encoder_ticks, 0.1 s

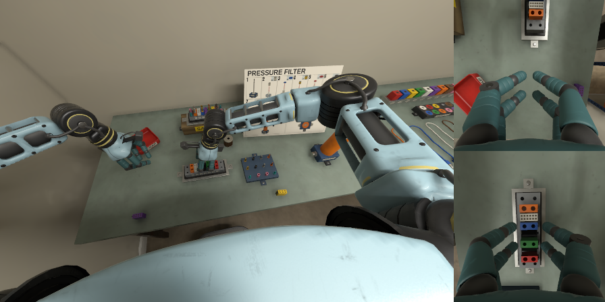R joints 85 22 -108 101 -95 55 -99, 411 30 78, 0 29 -96, 100 -3 -1, 38, tips 19 -27 131, 19 28 131, -19 27 131, -19 -27 131. L joints 97 68 -109 114 -82 67 -138, 429 234 140, 0 -25 -97, -100 2 0, 9, tips 19 13 131, 19 -12 131, -19 -13 131, -19 13 131. Torso joints 790. Base. Head -11 58. Camera 122 -10 615, 51 -10 -85, -19 -98 0
3019,2302,823,3195,965,2675,918,38,19,-27,131,19,28,131,-19,27,131,-19,-27,131,3151,2817,803,3340,1115,2810,473,9,19,13,131,19,-12,131,-19,-13,131,-19,13,131,790,0,0,2048,1924,2711

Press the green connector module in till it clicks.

3025,2281,824,3185,963,2706,935,17,19,-15,131,19,16,131,-19,16,131,-19,-16,131,3151,2816,802,3341,1114,2809,474,9,19,13,131,19,-12,131,-19,-13,131,-19,13,131,791,0,0,2048,1924,2710
